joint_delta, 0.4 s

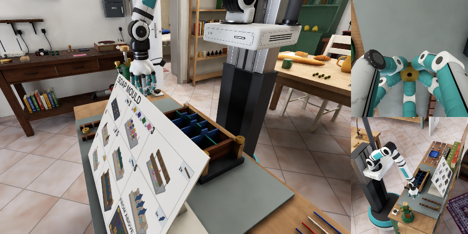R joints 5 42 114 0 24 -42, 529 -40 121, 1 0 -100, 80 59 1, 20, tips 0 -18 145, 17 -5 145, 11 15 146, -11 14 146, -17 -6 145. Torso joints 781. Base. Camera 782 674 441, -43 -74 -52, -86 50 0

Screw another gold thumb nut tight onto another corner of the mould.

R451426580493497174485t500511494i485504492m489486490r510487491l514507492 B500500500
